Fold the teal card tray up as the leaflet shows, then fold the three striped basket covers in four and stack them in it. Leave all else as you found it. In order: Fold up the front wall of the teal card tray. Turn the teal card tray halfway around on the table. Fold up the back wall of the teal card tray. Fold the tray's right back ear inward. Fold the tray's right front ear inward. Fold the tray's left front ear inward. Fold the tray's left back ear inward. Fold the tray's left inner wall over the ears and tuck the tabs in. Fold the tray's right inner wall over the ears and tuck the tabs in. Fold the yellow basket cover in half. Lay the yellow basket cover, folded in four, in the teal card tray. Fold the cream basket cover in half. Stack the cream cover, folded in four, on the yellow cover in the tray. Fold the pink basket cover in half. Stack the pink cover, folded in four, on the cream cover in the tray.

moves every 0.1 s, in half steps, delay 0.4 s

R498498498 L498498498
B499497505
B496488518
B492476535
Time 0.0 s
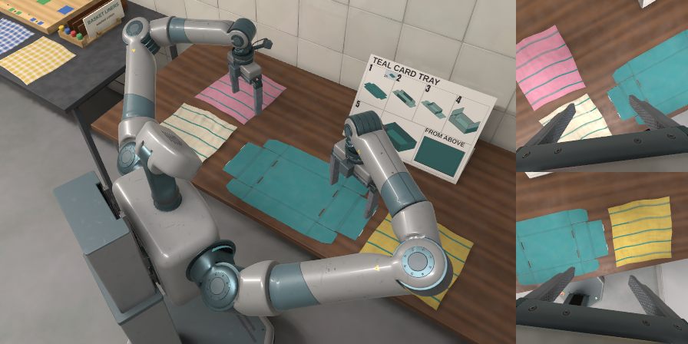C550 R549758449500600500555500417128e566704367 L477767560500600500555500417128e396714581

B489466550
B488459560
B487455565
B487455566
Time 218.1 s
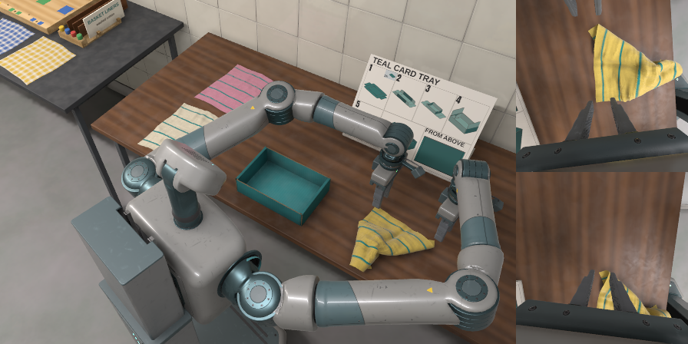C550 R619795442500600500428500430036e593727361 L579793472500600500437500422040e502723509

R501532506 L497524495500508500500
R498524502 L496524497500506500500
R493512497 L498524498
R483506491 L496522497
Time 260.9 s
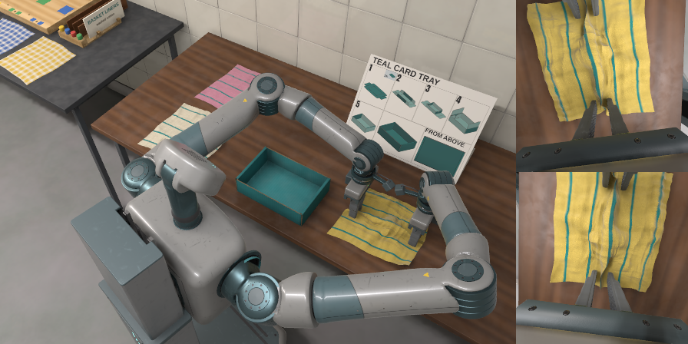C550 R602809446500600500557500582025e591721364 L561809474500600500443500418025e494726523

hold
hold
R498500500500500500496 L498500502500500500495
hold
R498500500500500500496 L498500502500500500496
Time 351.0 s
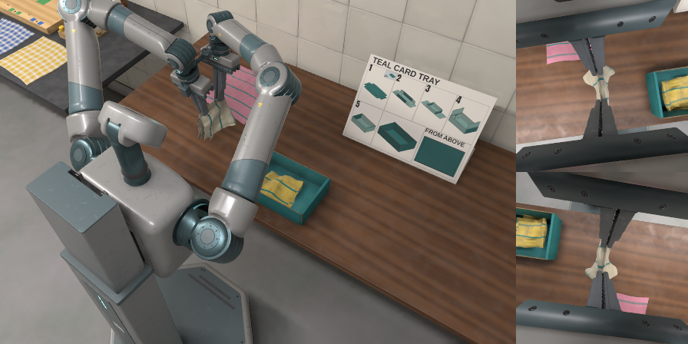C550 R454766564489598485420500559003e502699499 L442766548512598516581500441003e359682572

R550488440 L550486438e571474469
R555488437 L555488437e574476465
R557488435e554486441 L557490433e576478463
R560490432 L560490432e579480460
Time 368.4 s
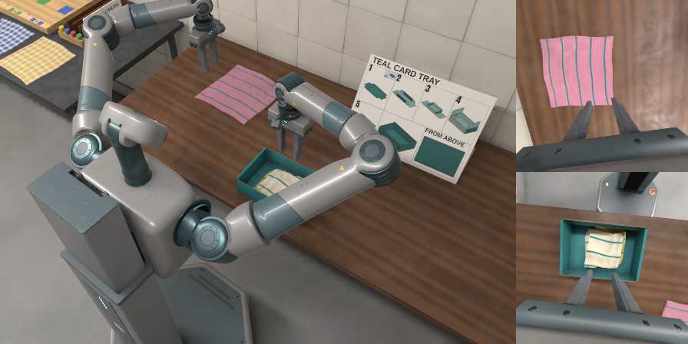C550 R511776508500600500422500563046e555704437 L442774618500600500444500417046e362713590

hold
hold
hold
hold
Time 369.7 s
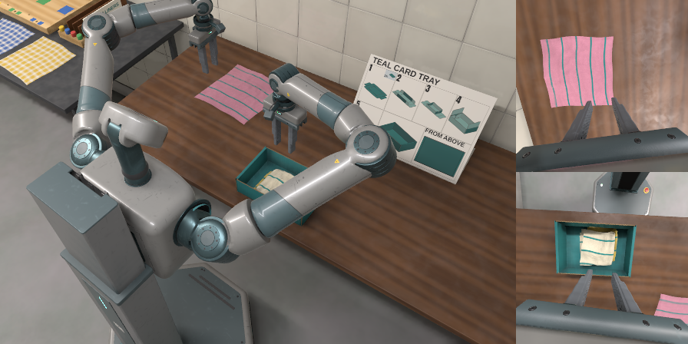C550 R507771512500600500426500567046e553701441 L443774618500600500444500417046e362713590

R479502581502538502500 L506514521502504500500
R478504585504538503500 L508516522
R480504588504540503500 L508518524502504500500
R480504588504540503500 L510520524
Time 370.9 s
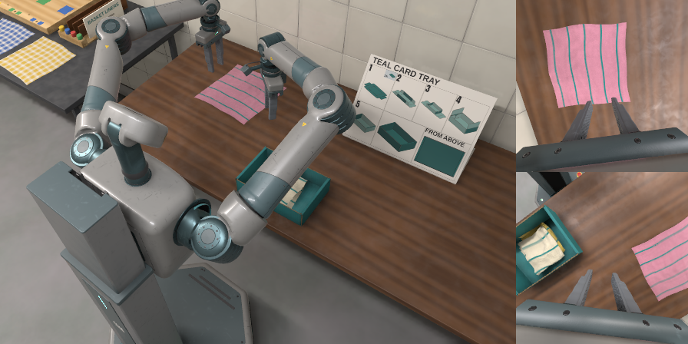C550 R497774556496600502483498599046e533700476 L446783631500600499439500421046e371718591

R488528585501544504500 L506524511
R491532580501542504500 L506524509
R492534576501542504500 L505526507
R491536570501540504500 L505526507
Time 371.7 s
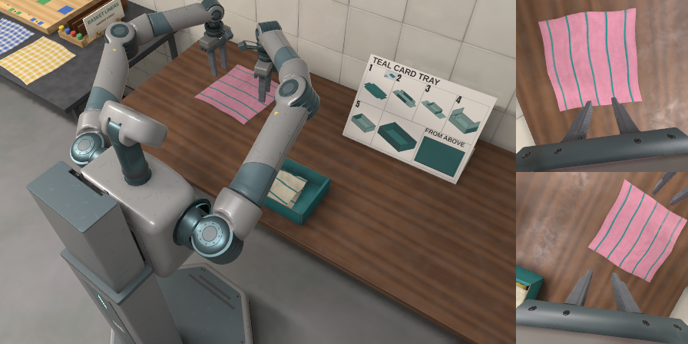C550 R492783587492600504535499594046e513712499 L449793637500600500436500423046e375724593

R499566536500520500500 L502522502e510514500
R500568531500518500500 L502520502e511508498
R499550518 L502512500e511504498
Le508508500
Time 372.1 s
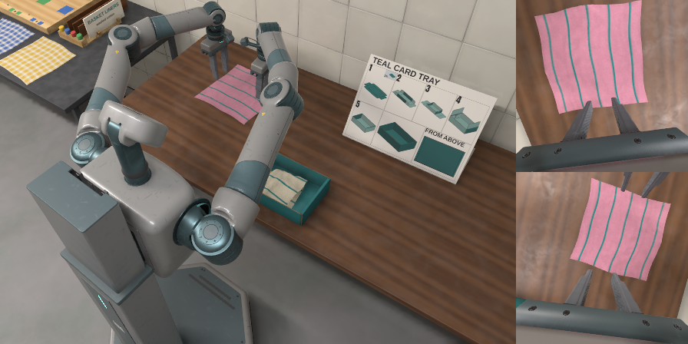C550 R491789597490599506553500585046e503722508 L449798638500600500436500423046e377727593

hold
hold
hold
hold
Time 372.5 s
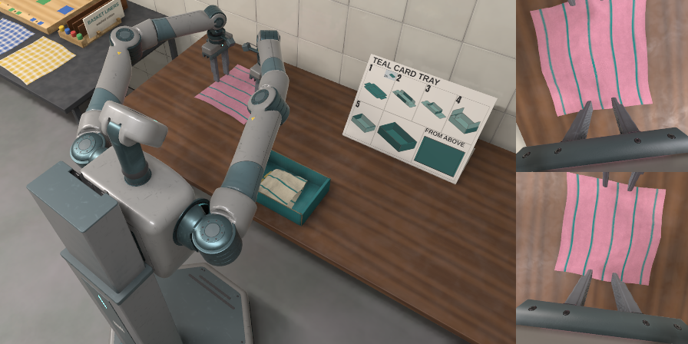C550 R491802604490599507564501577046e494733514 L450802639500600499436500423046e378728593

hold
hold
R501498492
hold
R501498492
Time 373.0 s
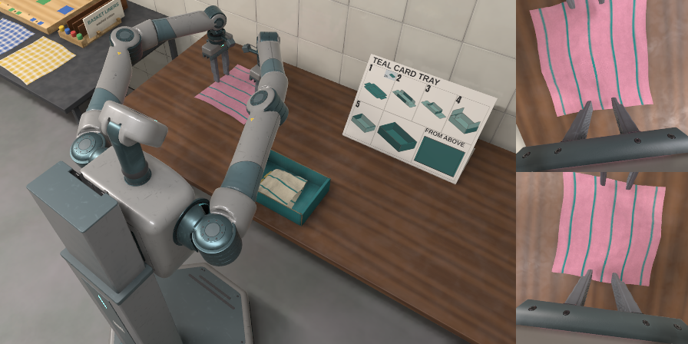C550 R491803604490599507564501577046e494733514 L450802639500600500436500423046e378729593

hold
hold
R495512495500502500500 L496514497502504498500
R493524495500504500500 L494528497
R493532495 L494534497500504500500
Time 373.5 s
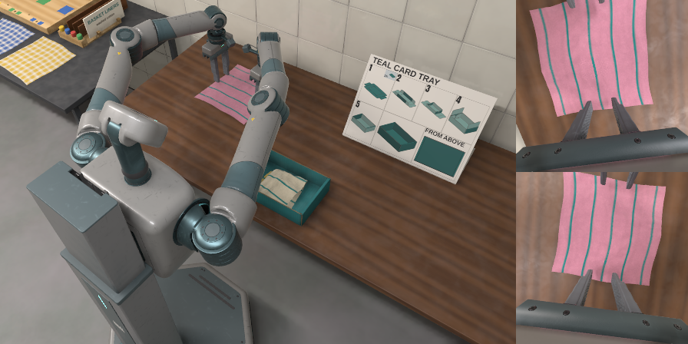C550 R491803604490599507564501577046e495733513 L450802639500600500436500423046e378729593

R497526495 L499528496
R499520496 L501520496
R499514496 L501514496
R499508496
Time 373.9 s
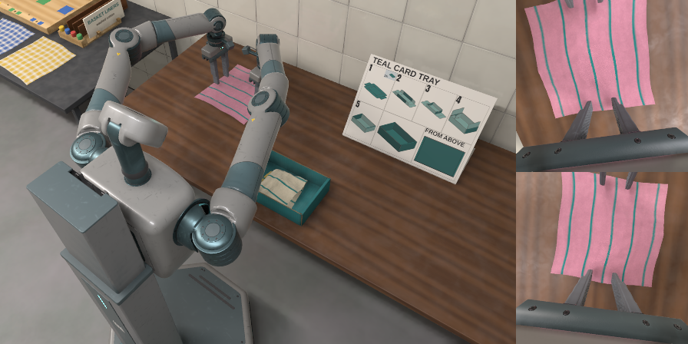C550 R490805604490599507565501576046e495734514 L449805639500600500435500424046e377730594

hold
hold
R499502494500500500490 L500502498500500500490
R499502494500500500490 L500502498500500500490
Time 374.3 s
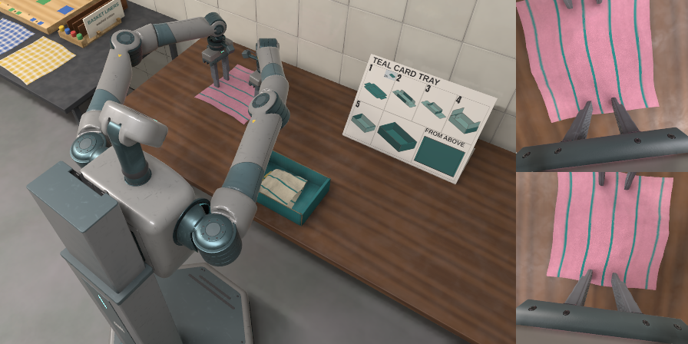C550 R490809604491599507566501575046e495736514 L449809639500600500434500425046e377732594

R499502494500500502503
L501502496500500500503
hold
R499502496500500500500
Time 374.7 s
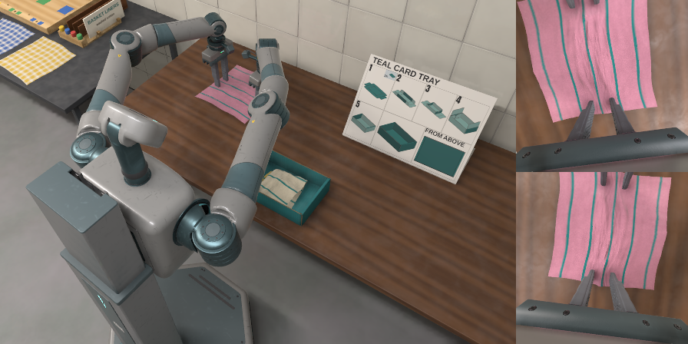C550 R490809604491599507566500575036e495736514 L449809639500600500434500425036e377733594

hold
R499502496500500500490 L500502498500500500490
R499502496500500500490 L500502498500500500490
hold
R499502494500500500503 L498502498500500500503
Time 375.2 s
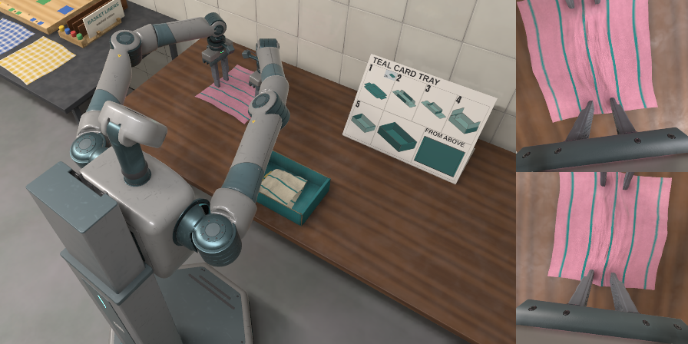C550 R490809604490599507566501575039e495736514 L449809639500600500434500425039e377733594

R499502494500500502494 L498502498500500500493
R499502494500500502490 L498502498500500500490
R499502494500500502490
R499502494500500500503 L500502498500500500503
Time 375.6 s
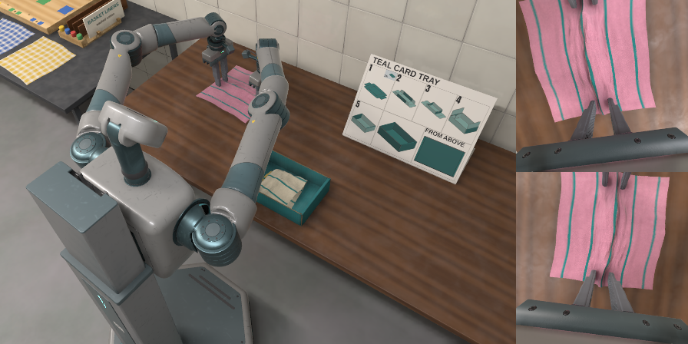C550 R490809604491599507566500575029e495736514 L449809639500600500434500425029e377733594

R499502496500500500493 L500502498500500500493
R501502496500500500490
hold
R499502494500500500503
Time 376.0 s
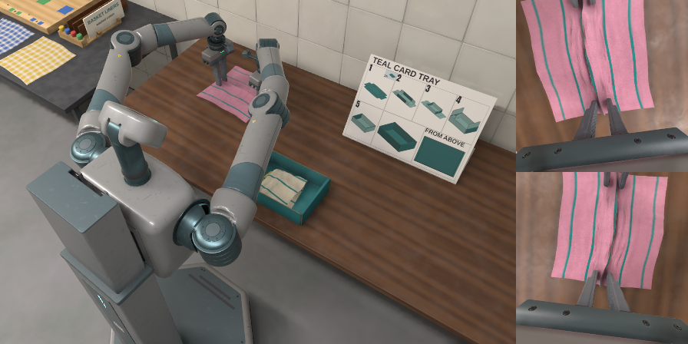C550 R490809604490599507566501575022e495736514 L449809639500600500434500425022e377733594

R499502494500500500492 L500502498500500500492
R499502494500500500492 L500502498500500500492
R499502496500500500495 L499502496500500500495
hold
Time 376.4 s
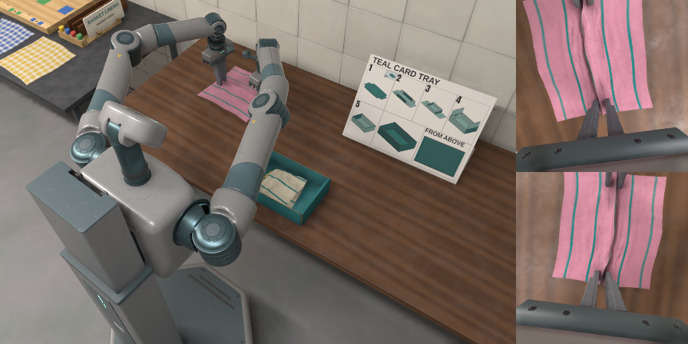C550 R490809604491599507566501575015e495736514 L449809639500600500434500425016e377733594

hold
L500502498
hold
hold
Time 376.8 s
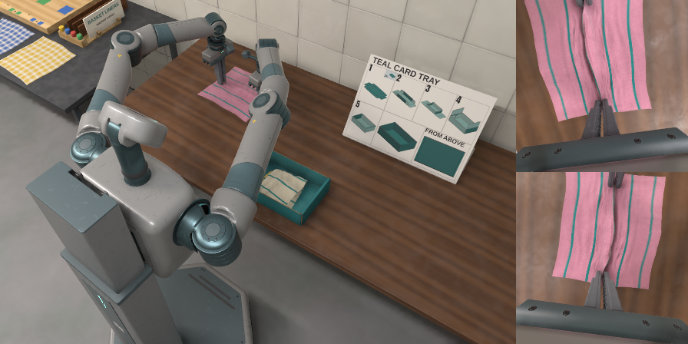C550 R490809604491599508566500575002e496736513 L449809639500600500434500425002e377733594

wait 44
R501486496 L500486498
R501470496 L500470498e507482495
R501454494 L500452498e507478495
R500444492 L499442496e509476496
R500440492 L499438494e509478496
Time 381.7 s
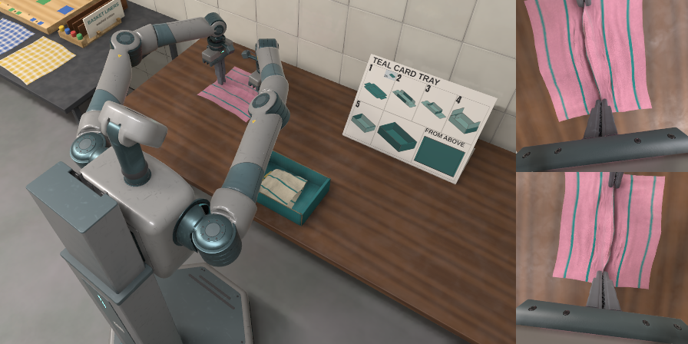C550 R490809604491599507566500575002e495736514 L449809639500600500434500425002e377733594

R500440492500498500500 L499438496e509476494
R498438491 L497434493500498500500e507472493
R496434489498498500500 L496430491
R494432487 L494428487
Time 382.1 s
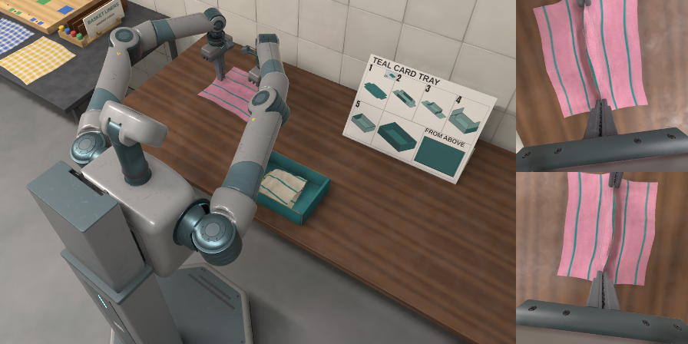C550 R490803604491599507566501575002e495733513 L449803639500600500434500425002e377729594

R493434482498498498500 L491434484500498500500
R492442478 L488444479
R487452471498498498500 L485452471500498500500
R479460459498498498500 L477460457500498502500
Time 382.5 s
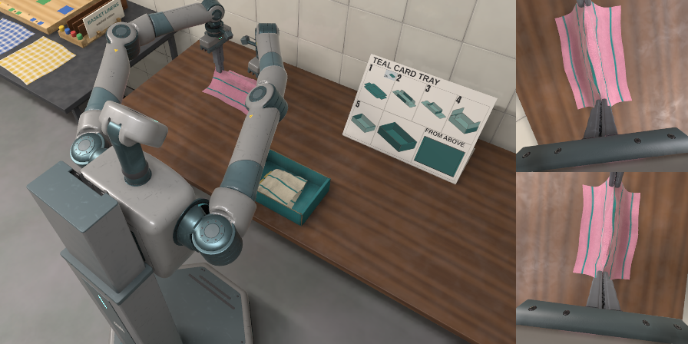C550 R490792604491599507565501576002e493728513 L449792639500600500434500424002e376724592

R471464446498498498500 L469464445e452478493
R464470432498498498500 L462470434500498500500e442480495
R461476426498498498500 L457476427498498500500e438484495
R459484427498498498500e534446460 L457486427e440492497
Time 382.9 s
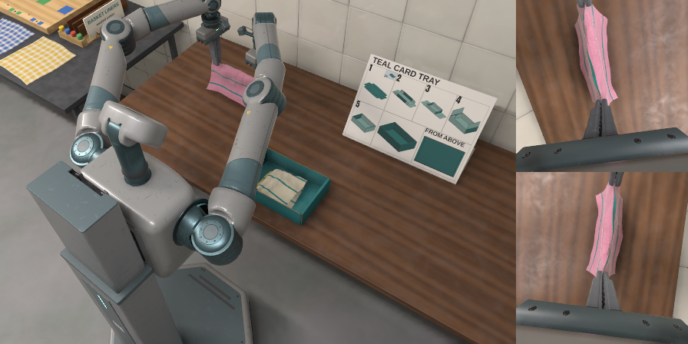C550 R488782601492599506565501576002e493721512 L447782636501600500435500424002e373719591

R462492430496498497500 L458492429498498502500
R464496432 L462496430
R464498432496498499500 L462496430500496500500
R466498433498498500500 L462498430
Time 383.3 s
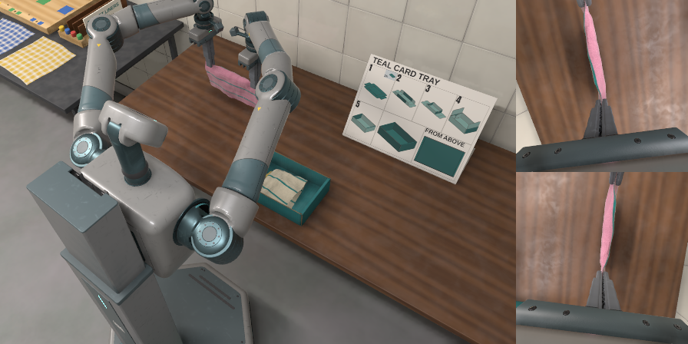C550 R483777591494600505564500577002e503710504 L441777625500600501436501423002e363715590

R464498430498496500500 L462498430e453498491
R464498430 L462498430498498502500
R464498430498498498500 L462498430498498502500
R466498433498498498500 L462498430
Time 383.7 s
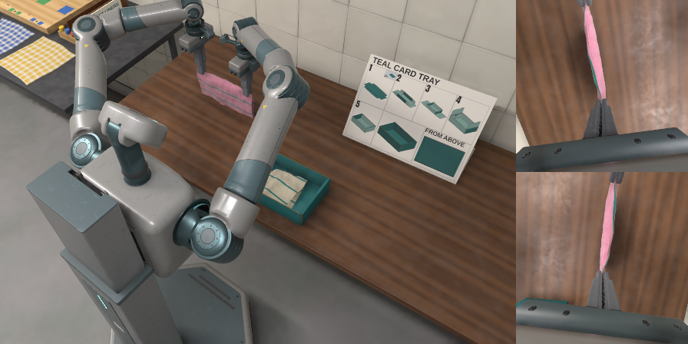C550 R476776580496600504563500578002e507701497 L434776614500600500437500422002e353714589

R465498435496498497500 L464498432498498500500
R465498435 L463498434
R465498435498498500500 L465498435500498500500e465500489
R467498437498498500500 L465498437500498502500e467498490
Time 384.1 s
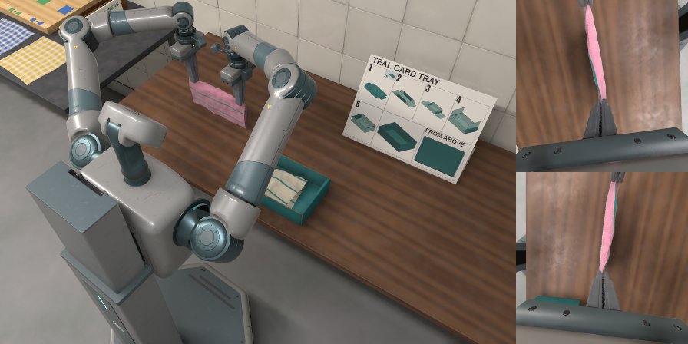C550 R471776570496600503562500579002e511695491 L428776603500600501438501421002e344714587

R469498439e488466479 L465498437500498502500e469498490
R468498441498498498500e473454479 L466498441
R468500443e464448477 L466498443
R468500445498498500500e460448476 L468498445500498500500
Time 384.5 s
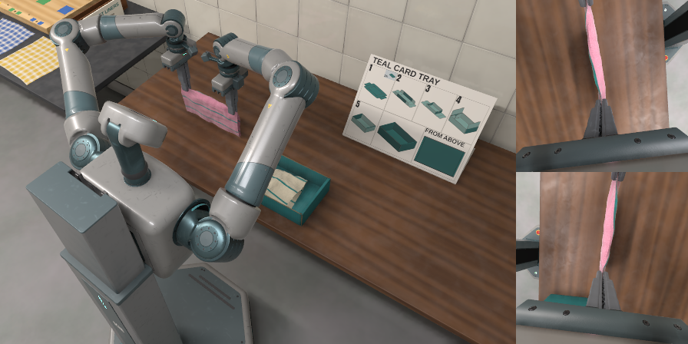C550 R464776558498600502561500579002e511689486 L421776591501600500439501421002e337715586

R471500446498498500500e455450477 L468498445
R473500448e453452477 L469500447
R472500452e451454479 L471500450
R474500454498500500500e449456480 L472502452
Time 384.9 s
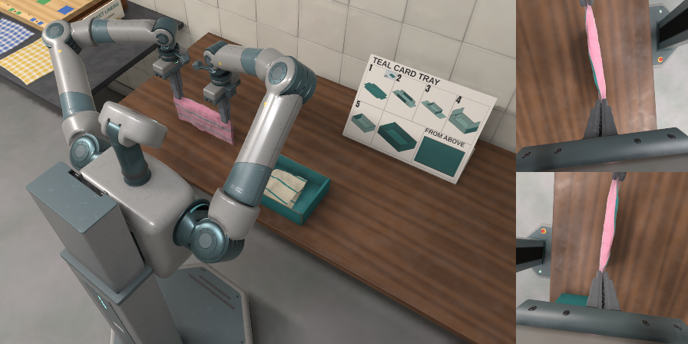C550 R459776549499600502560499580002e508681482 L416776581500600500440500420002e331715584

R475500459e450462483 L476502457
R483500470 L483500470
hold
hold
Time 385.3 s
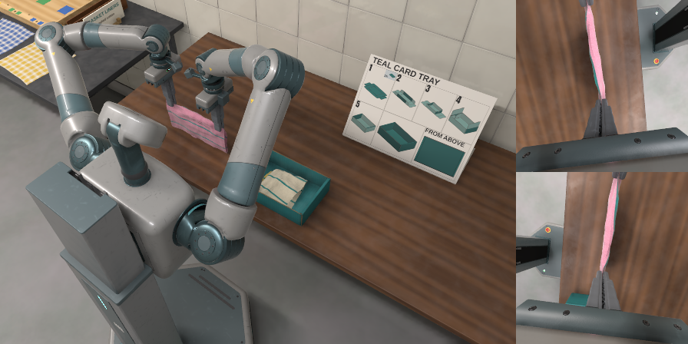C550 R453777539500600501559500581002e500672477 L410777571500600501440501420002e326715582

R503500496
L500498498500498500500
hold
hold
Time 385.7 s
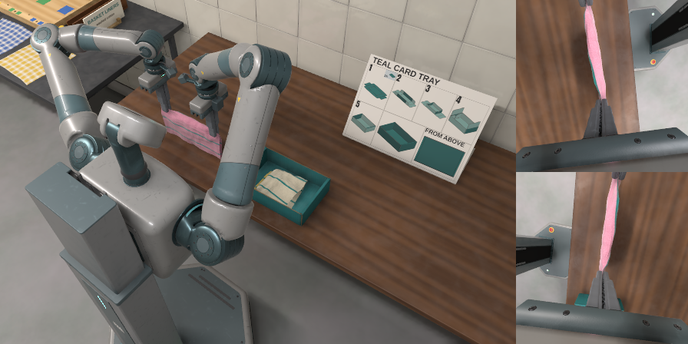C550 R450777534500600500559500581002e494667474 L407777566500600500440501420002e324715581

R500498498500500498500
hold
hold
hold
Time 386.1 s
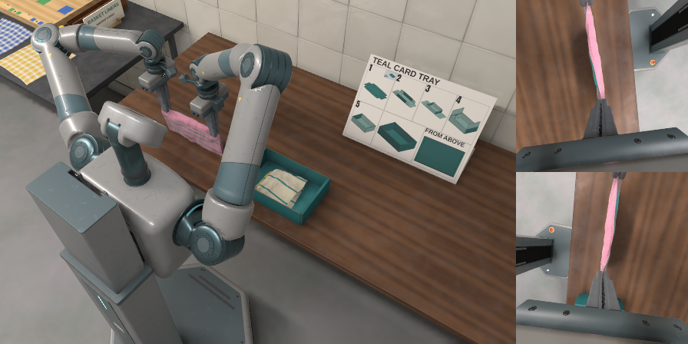C550 R450777534500600500559500581002e494667474 L407777566500600500441500419002e324715581

hold
hold
hold
hold
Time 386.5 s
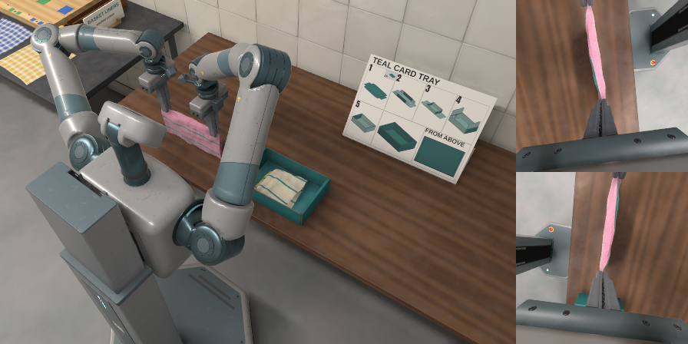C550 R450777534500600500559500581002e493666474 L407777566500600500441500419002e324715581

hold
hold
hold
hold
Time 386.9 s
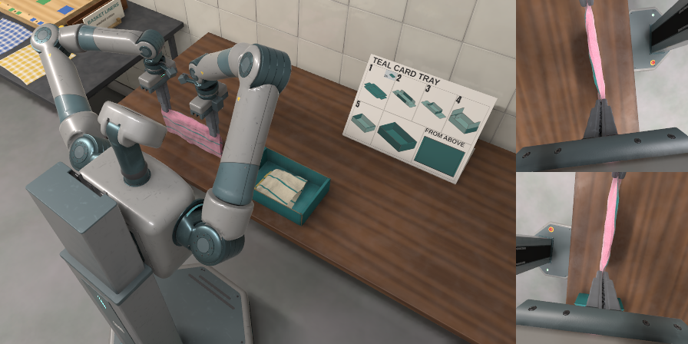C550 R450777534500600500559500581002e493666474 L407777566500600500441500419002e324715581

hold
hold
hold
hold
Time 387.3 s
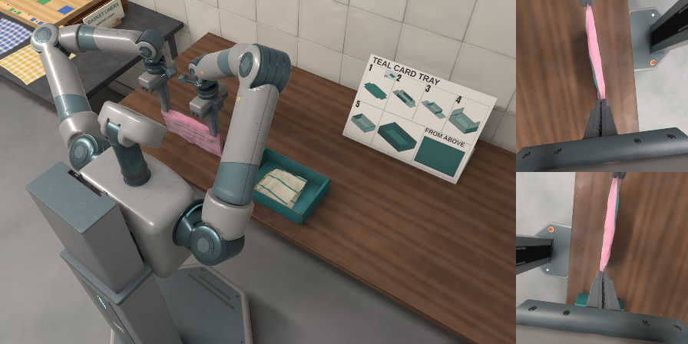C550 R450777534500600500559500581002e493666474 L407777566500600500441500419002e324715581

R499512496498500502500e488502508 L501510496500500502500
R500524498e481502513 L500522498497500504500
R504530503493500505500e496516524 L504530503493500507500
R510528510488500510500e518534534 L508528510488500508500
R517524519483500513500e539552542 L517524519484500511500
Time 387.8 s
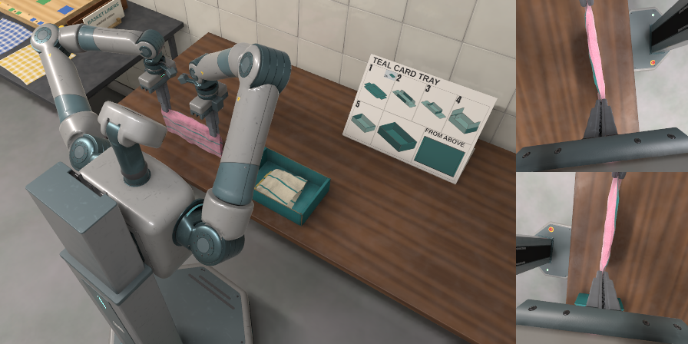C550 R450777534500600500559500581002e493666474 L407777566500600500441500419002e324715581

R523522527483500513500e546562545 L523522527483500513500
R525522529481500513500e546570549 L525522529481500513500
R525524529481500515500e542572549 L523524529481500515500
R523526529481500515500e538576550 L523526529481500515500
